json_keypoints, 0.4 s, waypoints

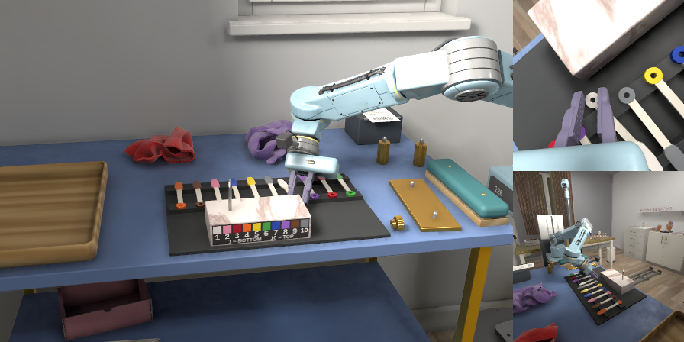R 710 56 32, 30 58 -75, 89 -46 0, 18. Camera 960 1059 547, -16 -90 -41, -99 17 1
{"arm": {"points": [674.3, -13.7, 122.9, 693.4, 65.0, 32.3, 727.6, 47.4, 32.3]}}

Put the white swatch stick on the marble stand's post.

{"arm": {"points": [680.6, 34.7, 219.0, 735.6, 93.5, 128.5, 754.5, 66.8, 128.7]}}
